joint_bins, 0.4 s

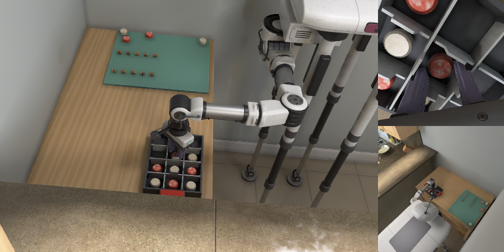R joints -97 93 87 95 87 92 -43, 591 405 39, 0 0 -100, 70 -72 0, 35. Torso joints 597. Base. Camera 602 1287 1140, -4 -68 -74, -100 -3 8

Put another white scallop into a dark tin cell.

126 140 115 142 114 138 115 81 128 128 128 128
